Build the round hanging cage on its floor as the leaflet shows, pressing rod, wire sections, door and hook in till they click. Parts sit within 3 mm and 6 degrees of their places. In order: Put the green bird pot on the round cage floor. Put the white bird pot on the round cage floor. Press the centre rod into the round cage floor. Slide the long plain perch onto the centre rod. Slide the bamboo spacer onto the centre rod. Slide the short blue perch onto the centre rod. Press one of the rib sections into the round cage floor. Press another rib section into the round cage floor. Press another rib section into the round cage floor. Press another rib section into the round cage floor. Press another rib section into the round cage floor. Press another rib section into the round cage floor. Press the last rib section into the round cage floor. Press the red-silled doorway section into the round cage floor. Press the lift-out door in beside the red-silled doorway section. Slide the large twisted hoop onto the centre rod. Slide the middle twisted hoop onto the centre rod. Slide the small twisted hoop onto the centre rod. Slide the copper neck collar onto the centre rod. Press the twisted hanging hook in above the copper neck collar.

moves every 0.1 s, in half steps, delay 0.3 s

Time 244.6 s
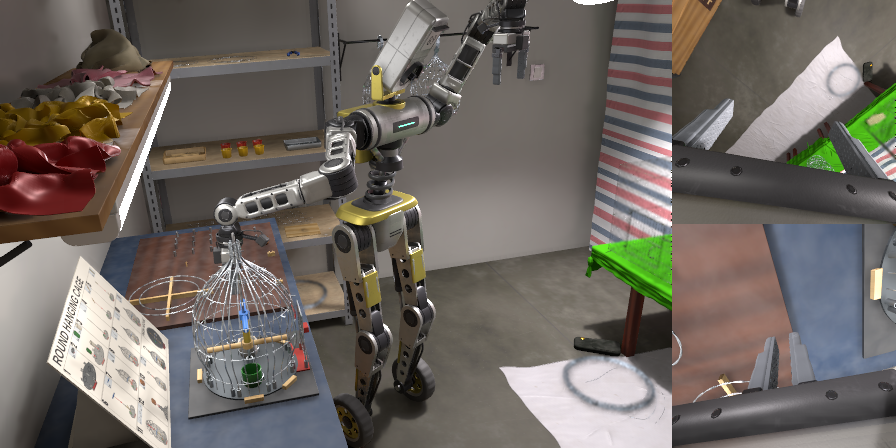C523 R423681576497600492516493402014e495610587 L618569659500600500575500566110e616537727

hold
hold
R502500499
hold
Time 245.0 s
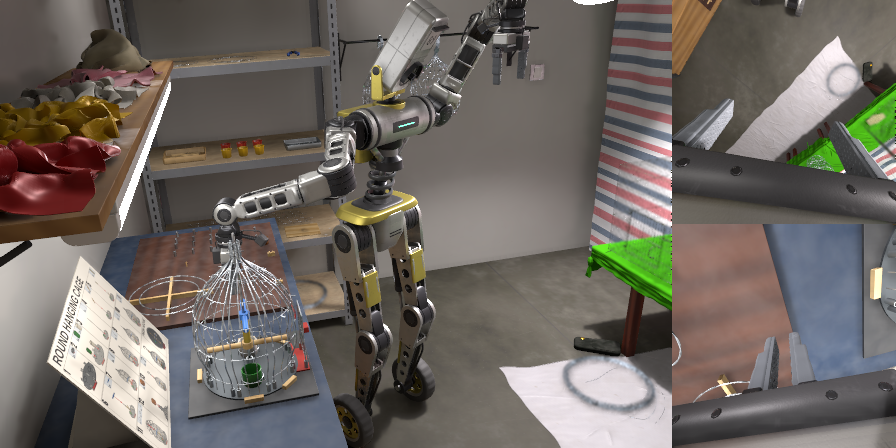C523 R423681576498600492516492402014e494610587 L618569659500600500575500566110e616537727

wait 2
B502500497
B508500489
B516500477
B525499465
R500502500 L501502495 B534498454
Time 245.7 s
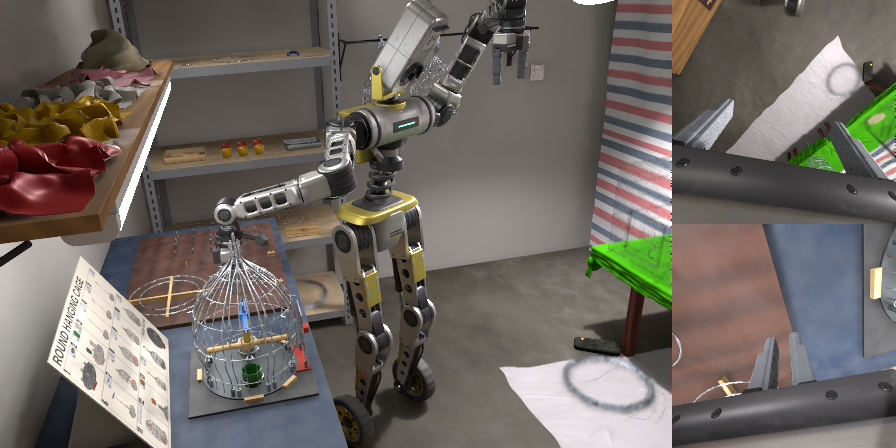C523 R423681576498600491516492402014e494610587 L618569658500600500575500566110e616537727

B541498445
B546498437
R498500501 L499500498 B550497430
B553496426
